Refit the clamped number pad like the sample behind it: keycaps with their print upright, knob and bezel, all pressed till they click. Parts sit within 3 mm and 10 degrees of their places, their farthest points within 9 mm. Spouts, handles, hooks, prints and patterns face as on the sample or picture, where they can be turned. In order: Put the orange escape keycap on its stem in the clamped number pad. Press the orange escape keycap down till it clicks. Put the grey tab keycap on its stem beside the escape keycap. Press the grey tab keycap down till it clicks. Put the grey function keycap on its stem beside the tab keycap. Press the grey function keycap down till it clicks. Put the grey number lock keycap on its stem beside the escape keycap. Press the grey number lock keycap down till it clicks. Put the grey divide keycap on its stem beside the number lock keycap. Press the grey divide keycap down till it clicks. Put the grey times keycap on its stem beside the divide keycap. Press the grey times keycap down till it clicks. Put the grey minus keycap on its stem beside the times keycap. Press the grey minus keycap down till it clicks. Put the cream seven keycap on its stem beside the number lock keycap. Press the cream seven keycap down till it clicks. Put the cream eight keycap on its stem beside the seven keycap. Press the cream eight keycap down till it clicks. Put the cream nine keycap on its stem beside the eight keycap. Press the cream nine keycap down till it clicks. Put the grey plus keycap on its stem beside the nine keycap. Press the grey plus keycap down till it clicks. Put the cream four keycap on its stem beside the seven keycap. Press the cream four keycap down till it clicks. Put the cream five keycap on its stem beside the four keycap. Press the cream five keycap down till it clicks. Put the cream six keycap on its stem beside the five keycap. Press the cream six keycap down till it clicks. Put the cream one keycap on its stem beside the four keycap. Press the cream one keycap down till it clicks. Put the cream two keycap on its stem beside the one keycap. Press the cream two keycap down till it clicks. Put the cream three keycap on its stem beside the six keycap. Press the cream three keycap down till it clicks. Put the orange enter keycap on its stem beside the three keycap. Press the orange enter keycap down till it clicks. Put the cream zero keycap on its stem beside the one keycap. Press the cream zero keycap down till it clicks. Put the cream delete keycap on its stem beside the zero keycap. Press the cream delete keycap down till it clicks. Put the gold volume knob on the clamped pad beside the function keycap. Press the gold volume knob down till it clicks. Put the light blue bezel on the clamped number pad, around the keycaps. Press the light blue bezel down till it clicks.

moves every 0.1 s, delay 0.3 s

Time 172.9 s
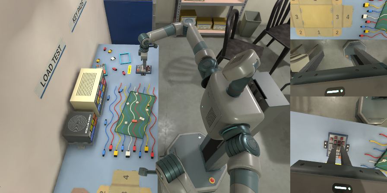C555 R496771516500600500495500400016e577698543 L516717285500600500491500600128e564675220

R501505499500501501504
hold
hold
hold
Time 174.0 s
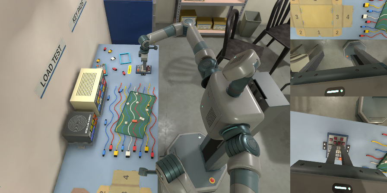C555 R496775516499600500494500400020e577698543 L516717285500600500491500600128e564675220

R501500499
R501506499
R501514499
R501519500
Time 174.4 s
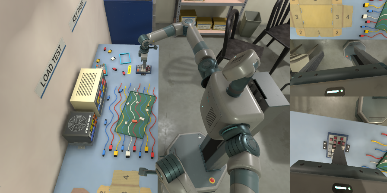C555 R496774516500600500494500400000e577698543 L516717285500600500491500600128e564675220

R501524499
R501526500
hold
hold
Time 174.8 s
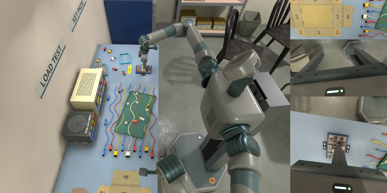C555 R496775516498600500494500400000e577698543 L517717284500600500491500600128e564675220

hold
hold
R501512500
R501498499
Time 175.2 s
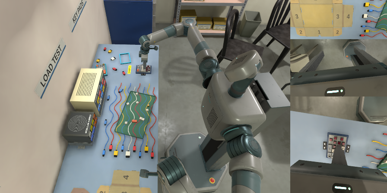C555 R496775516498600501494501400000e577698543 L517717284500600500491500600128e564675220

R499489494499502498500
R496481486499506499522
R491481469499512500500
R486486454500516501500
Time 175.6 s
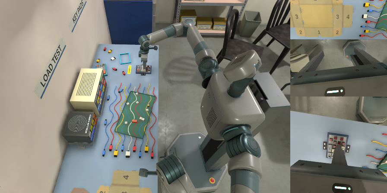C555 R496775516500600500494500400000e576699542 L516717285500600500491500600128e564676220

R481494443500519501500e457514491
R478498440500521500500e452516488
R477499439500521500500e447515484
R478499439500521500500e446516481
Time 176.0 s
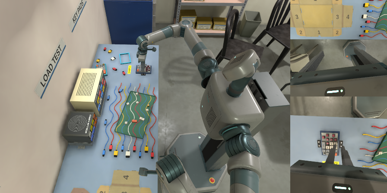C555 R491770503499600500478500403022e568702541 L516716285500600500491500600128e564675220

R479498439500521500500e447516479
R479499438499521500500e447515476
R479499438499521500500
R478500439500521500500
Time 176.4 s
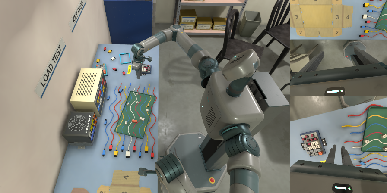C555 R484770483500600500455500411022e551707535 L516717285500600500491500600128e564675220

R478499439500521500500
R478499439500521500500
R479499439499521500500
R479499439499521501500
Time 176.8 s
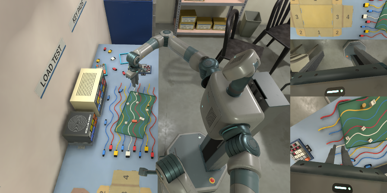C555 R477770465500600500437500423022e537710528 L516717285500600500491500600128e564675220

R479500442500521501500
R481503447500521501500e461507459
R486508459500521500500
R491513474500520500500
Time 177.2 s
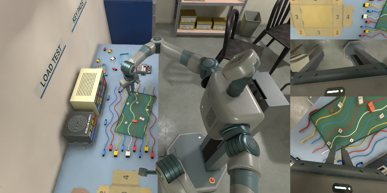C555 R469770442500600500418500443022e517716511 L516717285500600500491500600128e564675220

R496511487500515500500
hold
hold
R501500500
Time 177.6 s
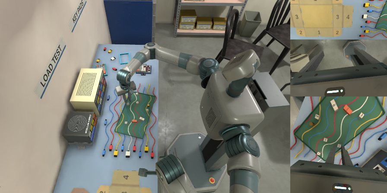C555 R465773431500600500408500461022e510717503 L516717284500600500491500600128e564675220

hold
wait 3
R501499501
R501499502
hold
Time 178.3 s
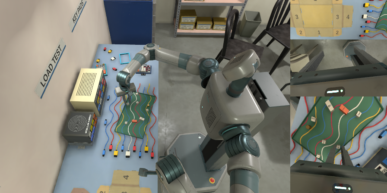C555 R465774430500600500406500465022e509718501 L516717284500600500491500600128e564675220

hold
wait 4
R502507499
R502513499
R502516499
